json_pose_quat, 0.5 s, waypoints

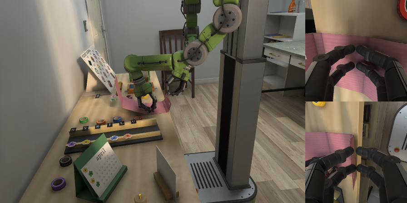R 233 -44 62, 49 2 -87, -87 -5 -49, 3, tips 18 -11 145, 18 8 143, -18 8 143, -18 -8 143. L 357 38 16, -27 -1 -96, 96 5 -27, 1, tips 18 7 145, 18 -10 146, -18 -10 146, -18 8 146. Base. Camera 386 1067 503, -4 -92 -40, -100 7 -7
{"right": {"position": [0.233, -0.044, 0.062], "rotation": [0.183, -0.702, 0.665, -0.177], "gripper": 0.003, "thumb": [0.018, -0.011, 0.145], "index": [0.018, 0.008, 0.143], "middle": [-0.018, 0.008, 0.143], "ring": [-0.018, -0.008, 0.143]}, "left": {"position": [0.357, 0.038, 0.016], "rotation": [0.095, -0.683, -0.717, 0.100], "gripper": 0.001, "thumb": [0.018, 0.007, 0.145], "index": [0.018, -0.010, 0.146], "middle": [-0.018, -0.010, 0.146], "ring": [-0.018, 0.008, 0.146]}, "base": [0.000, 0.000, 0.000]}

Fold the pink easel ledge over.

{"right": {"position": [0.233, -0.026, 0.030], "rotation": [0.228, -0.689, 0.654, -0.213], "gripper": 0.012, "thumb": [0.018, -0.014, 0.147], "index": [0.018, 0.015, 0.146], "middle": [-0.018, 0.015, 0.146], "ring": [-0.018, -0.015, 0.146]}, "left": {"position": [0.355, 0.039, 0.011], "rotation": [0.097, -0.683, -0.716, 0.103], "gripper": 0.014, "thumb": [0.018, 0.020, 0.150], "ring": [-0.018, 0.017, 0.149]}}
